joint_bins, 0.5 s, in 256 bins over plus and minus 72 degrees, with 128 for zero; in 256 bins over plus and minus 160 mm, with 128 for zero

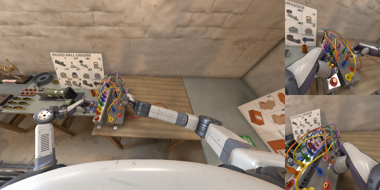R joints 40 18 -75 103 4 -48 109, 492 148 106, 4 76 -65, 100 -4 2, 8, tips 17 31 124, 15 63 125, 6 44 67, -10 41 60, -22 40 54. L joints -9 21 30 109 80 -80 1, 428 304 126, 0 -79 -61, -100 3 -4, 6, tips 20 -33 124, 15 -63 125, 7 -45 63, -10 -42 57, -22 -42 52. Torso joints 810. Base. Head 0 52. Camera 126 0 655, 62 0 -78, 0 -100 0

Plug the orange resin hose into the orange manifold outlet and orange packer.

128 128 128 128 128 128 128 20 128 128 128 128 128 128 128 128 131 128 128 130 128 127 129 128 128 128 128 128 128 128 18 125 129 129 128 128 128 127 129 135 128 128 132 128 130 133 128 128 128 128 128 128
